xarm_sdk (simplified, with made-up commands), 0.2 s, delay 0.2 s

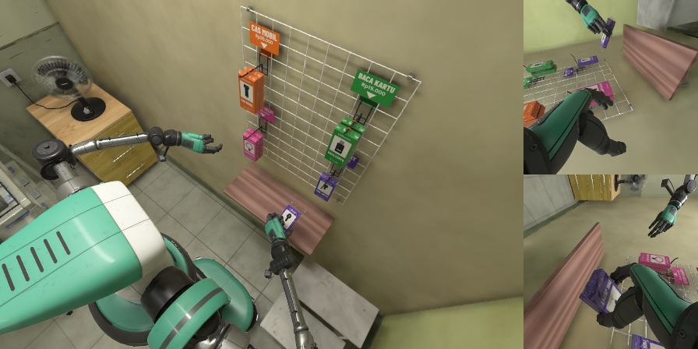R 443 -165 153, 80 0 -60, 3 100 3, 59, tips 15 8 125, 24 82 125, 7 82 125, -11 42 56, -22 42 51. L 488 270 266, 87 3 -50, -4 100 -1, 76, tips 15 -1 125, 23 -92 126, 6 -92 126, -10 -40 66, -21 -39 59. Base. Camera 101 -342 1131, 40 34 -85, 66 -75 1
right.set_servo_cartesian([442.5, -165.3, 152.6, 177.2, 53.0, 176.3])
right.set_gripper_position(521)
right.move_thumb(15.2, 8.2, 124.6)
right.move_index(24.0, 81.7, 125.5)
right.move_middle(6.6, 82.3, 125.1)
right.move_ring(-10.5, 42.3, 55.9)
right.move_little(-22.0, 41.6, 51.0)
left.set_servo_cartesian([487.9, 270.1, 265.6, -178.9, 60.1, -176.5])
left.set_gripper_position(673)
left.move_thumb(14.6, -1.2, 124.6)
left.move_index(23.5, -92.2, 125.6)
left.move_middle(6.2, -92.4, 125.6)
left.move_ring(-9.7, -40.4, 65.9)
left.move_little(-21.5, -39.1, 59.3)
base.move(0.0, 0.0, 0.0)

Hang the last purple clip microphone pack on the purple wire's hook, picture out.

right.set_servo_cartesian([436.5, -190.3, 202.8, 175.4, 65.5, 175.9])
right.set_gripper_position(393)
right.move_thumb(15.9, 20.2, 124.2)
right.move_index(23.5, 75.7, 125.2)
right.move_middle(6.3, 76.4, 124.1)
right.move_ring(-10.8, 42.6, 55.6)
right.move_little(-21.5, 41.6, 51.0)
left.set_servo_cartesian([488.3, 270.3, 265.6, -178.9, 60.1, -176.5])
left.set_gripper_position(674)
left.move_thumb(14.9, -1.6, 124.5)
left.move_index(23.4, -92.0, 125.6)
left.move_middle(6.1, -93.2, 125.6)
left.move_ring(-9.8, -40.7, 65.4)
left.move_little(-21.5, -39.3, 59.5)
